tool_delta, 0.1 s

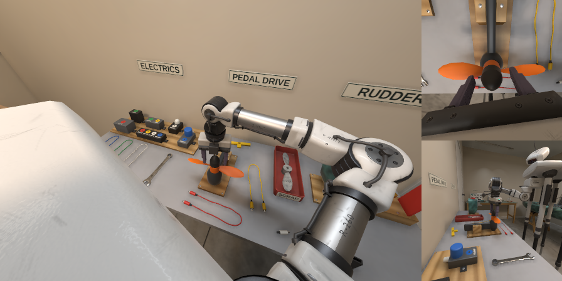R 16 447 409, 1 100 0, 99 -1 -14, 70. Base. Camera 601, 0 64 77, 100 0 0

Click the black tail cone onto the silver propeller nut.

R500500476 B500500500
